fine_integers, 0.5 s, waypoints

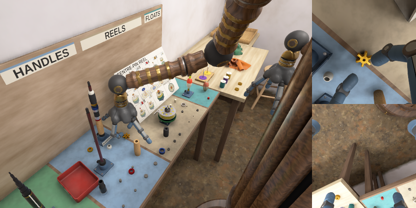R 505 7 185, 0 0 -100, 0 100 0, 195, tips 0 -110 179, 109 0 179, 0 109 179, -109 0 179. L 201 656 38, 1 -1 -100, 97 -25 1, 40, tips 0 30 163, 146 0 157, 0 -30 163, -144 0 159. Base. Camera -391 301 764, 74 24 -63, 31 -95 0
50521,718,18501,-4,-31400,27,19540,0,-10959,17893,10938,2,17899,1,10939,17899,-10940,2,17898,20060,65594,3841,24729,19238,-1,4016,0,2993,16270,14597,-16,15740,-11,-2983,16252,-14409,7,15936,0,0,0

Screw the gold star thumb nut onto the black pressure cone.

50542,746,18490,-2,-31398,10,19540,0,-10955,17894,10935,2,17900,1,10935,17900,-10935,2,17900,19895,65511,253,24590,19520,-16,4033,0,2996,16271,14594,-17,15741,-10,-2992,16246,-14582,7,15783,-3,2,-4
